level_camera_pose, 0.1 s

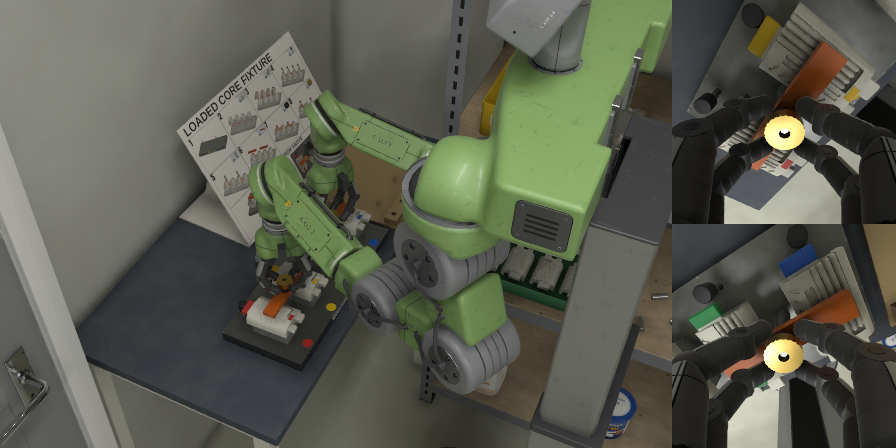R -31 1242 1290, 1 100 0, 81 0 59, 15, tips 19 -16 147, 18 15 147, -18 16 147, -18 -16 147. L -122 1244 1110, 0 100 0, 99 0 13, 16, tips 18 16 147, 18 -16 147, -18 -16 146, -18 16 146. Base. Camera 1355, -1 70 71, 100 2 0
R492811572501600500581500559015t500500500i500500500m500500500r500500500 L470811528500600500599500513016t500500500i500500500m500500500r500500500 B500500500

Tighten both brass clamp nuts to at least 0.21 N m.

R492811572501600500581500558015 L470811528500600499599500513016r500501500
